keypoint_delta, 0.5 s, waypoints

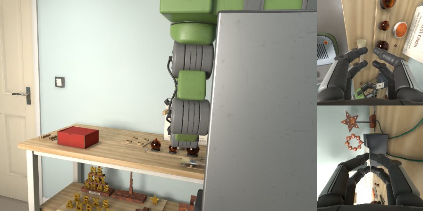R 511 402 1107, 27 18 95, -5 98 -17, 0, tips 19 -7 146, 18 5 145, -18 6 146, -18 -5 146. L 134 272 1115, 9 94 33, 25 -34 91, 11, tips 18 13 147, 18 -13 146, -18 -13 146, -18 13 147. Base. Camera 477, 1 16 99, 100 -5 0

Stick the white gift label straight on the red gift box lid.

R482450466506511497505511495t500513494i500484492m500483491r500518491 L500500501500503496502499504t500500500i500499500m500500500r500500500
